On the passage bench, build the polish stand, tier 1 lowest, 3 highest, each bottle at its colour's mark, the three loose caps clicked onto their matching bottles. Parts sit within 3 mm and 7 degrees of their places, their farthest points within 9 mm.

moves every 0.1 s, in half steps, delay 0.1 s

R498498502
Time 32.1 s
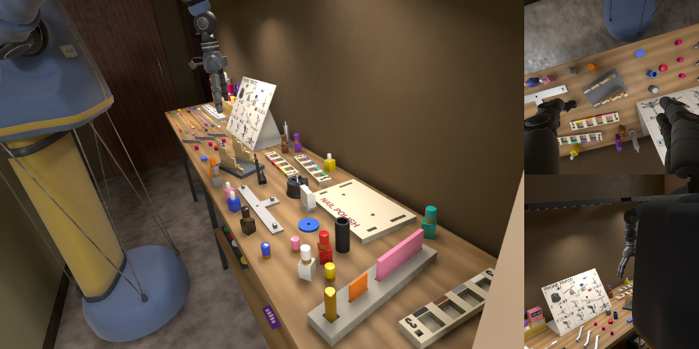C527 R452561530500600501494499600152t500408677i515590678m485590678e418436434

R496504503
R496518503e502524498
R498534500e502540498
R498544500e502550498
R498542502e502548498
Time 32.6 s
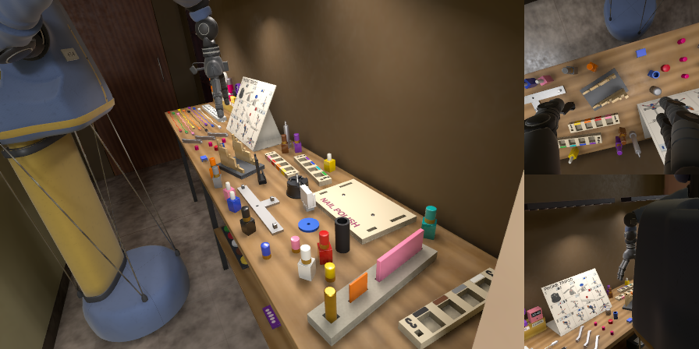C527 R452569530500600501494499600152t500408677i515590678m485590678e419443434

R496532503e500540498
R496516503e495528497
hold
hold
R498496502
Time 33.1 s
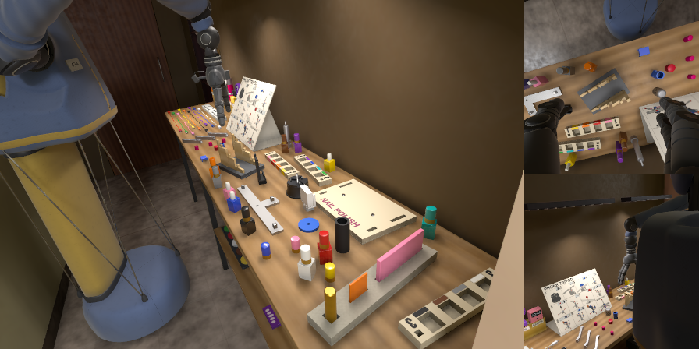C527 R452572530500600501494499600152t500408677i515590678m485590678e418448434

hold
Rt500502500i500498500m500498500
R496498509500496500500t500511500i500489500m500489500
R491500520500492500500t500512500i500488500m500488500
R484504537500484500500t500510499i500490499m500490499
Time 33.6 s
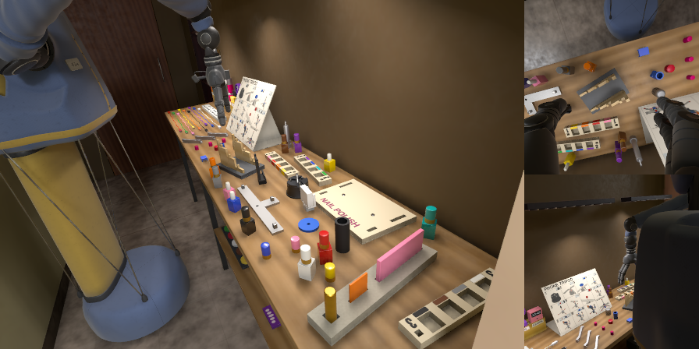C527 R452573531500600501491499600139t500418677i515580679m485580679e419448435

R481506552500474500500t500508499i500490499m500490499
R477506565500462500500t500506500i500489500m500489500e526498554
R475508574500452500500t500506500i500488500m500488500e528494564
R473508574500446500500t500507500i500488500m500488500e526494564
R474508568500442500500t500507500i500488500m500488500
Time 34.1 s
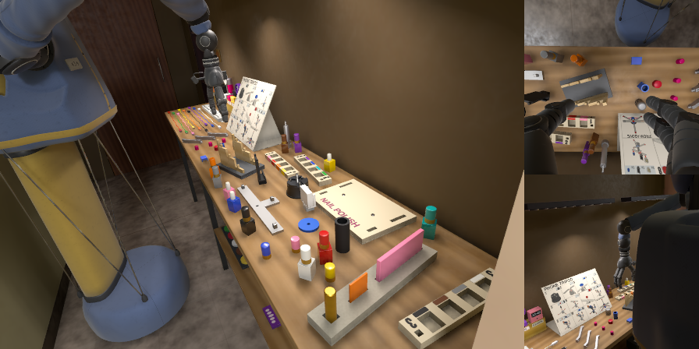C527 R445576549499600500452500588108t500430677i515561678m485561678e425447450

R476506561500442500500t500508500i500488500m500488500
R478506559500444500500t500508500i500488500m500488500
R478506559500444500500t500509500i500488500m500488500e516496554
R480506558500442500500t500509500i500488500m500488500e514494554
R480506556500442500500t500510500i500488500m500488500e512492555
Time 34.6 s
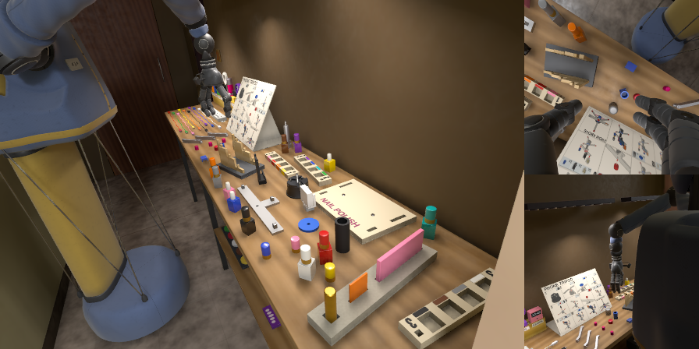C527 R441578562500600500417500556080t500442677i515545678m485545678e430445466

R479506555502444500500t500509500i500488500m500488500e511498551
R481506554502444500500t500511500i500488500m500488500e509498551
R481506554500442500500t500512500i500488500m500488500e510498555
R480506556500444500500t500512500i500488500m500488500e508496557
R478506559500444500500t500512500i500495500m500495500e507496560
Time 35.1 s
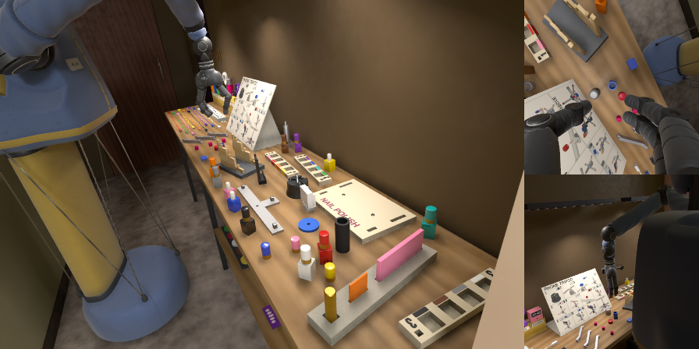C527 R436580577500600500400500508045t500459677i515527678m485527678e432443481

R476508561500442500500t500512500i500495500m500495500e505496564
R477508563500444500500t500513500i500496500m500496500
R476508567500444500500t500506500i500499500m500499500
R475508574502446500500t500508497i500491498m500491498
R476508569502454500500t500505500i500499500m500499500
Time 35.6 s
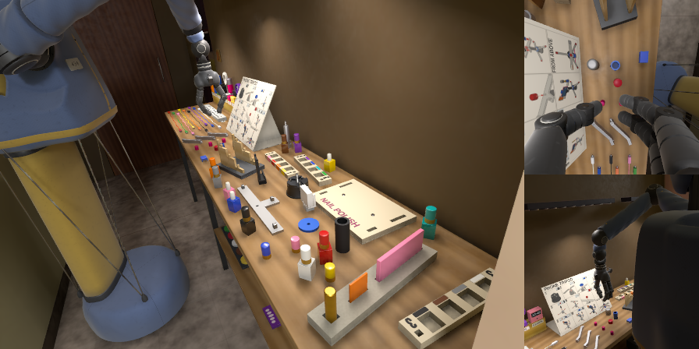C527 R429583595500600500411500454020t500476675i515519677m485519677e433441500

R478508561500464500500t500509498i500494498m500494498e499502561
R484504546500478500500t500499501i500503501m500503501e498500547
R486502533500486500500t500499501
R491500516i500503501m500503501
hold
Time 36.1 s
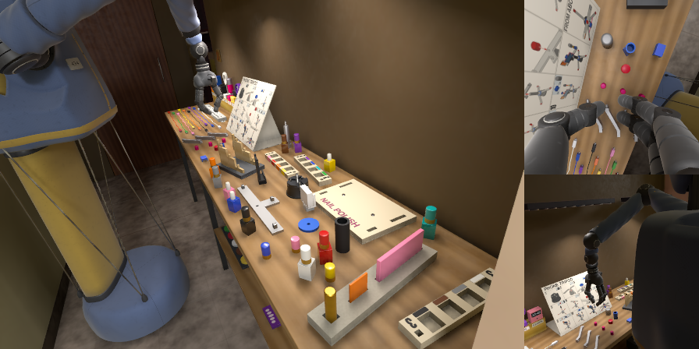C527 R426584604500600499419499441020t500478677i515520678m485520678e433441511

hold
R498498502
hold
R497496505
R497496505
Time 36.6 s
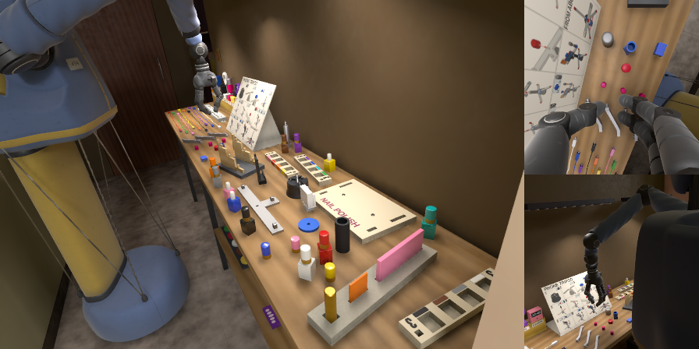C527 R426584604500600500419500441020t500478677i515520678m485520678e433441511

hold
hold
hold
B501497500
B502491501
B504483502
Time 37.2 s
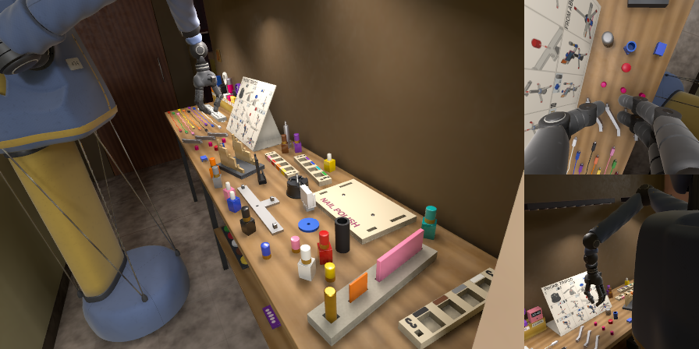C527 R426584604500600499419500441020t500478677i515520678m485520678e433441510

R498498498 B506474502
B508466502
B510459503
B511453504
B513447505
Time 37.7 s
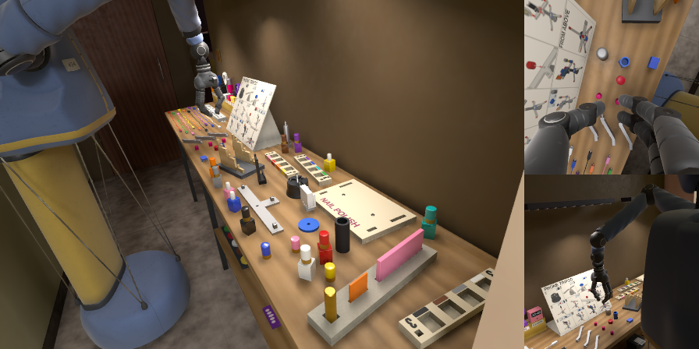C527 R431584589500600499420500440020t500478677i515520678m485520678e439441494

B514443505
B515439505
B515437505
B515437505
B515437505
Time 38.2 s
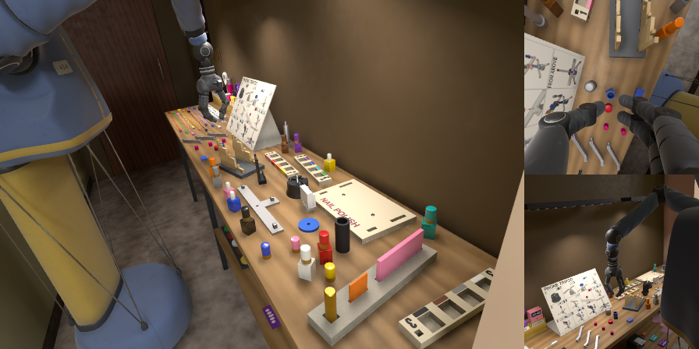C527 R440584562500600500421500439020t500478677i515520678m485520678e450441466

B515438505
B514440505
B514444505
B513449504
B511455504
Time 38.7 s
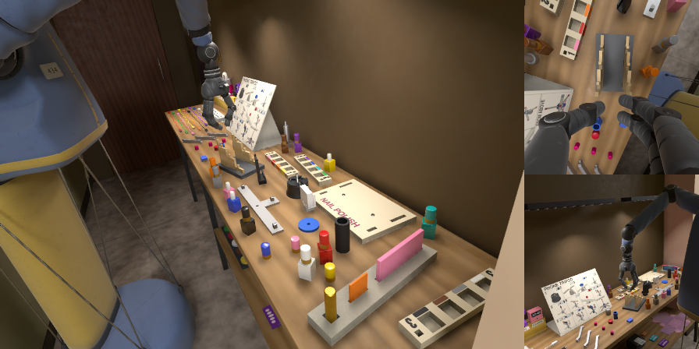C527 R450584532500600500422500437020t500478677i515520678m485520678e461441440

B509462503
B507469503
B505477502
B503485501
hold
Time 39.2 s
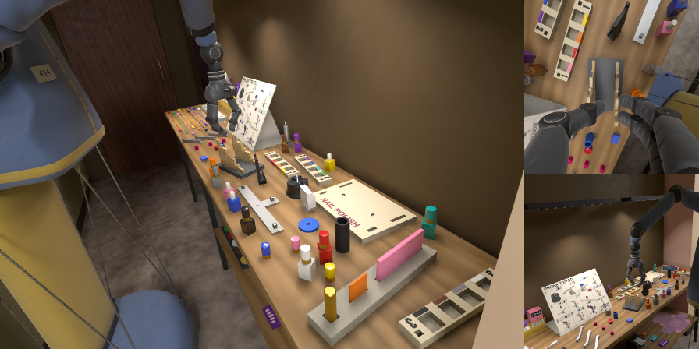C527 R454584519500600500423500437020t500478677i515520678m485520678e466441427

hold
hold
hold
hold
hold
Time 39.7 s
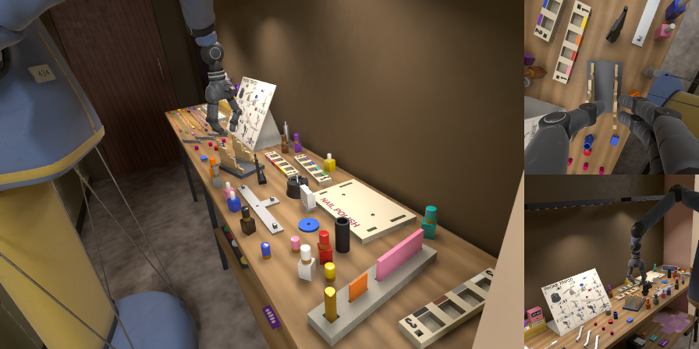C527 R454584519500600500423500437020t500478677i515520678m485520678e466441426

hold
hold
hold
R498486502
R500476502
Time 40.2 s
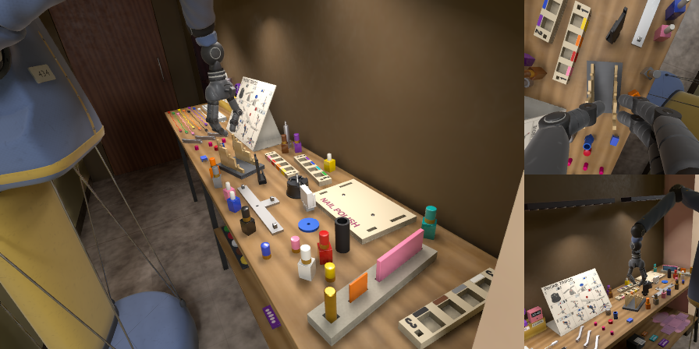C527 R454584519500600500423500437020t500478677i515520678m485520678e466441426

R512472508
R524482520
R547506534
R558534540
R551562536500498498500e511548539
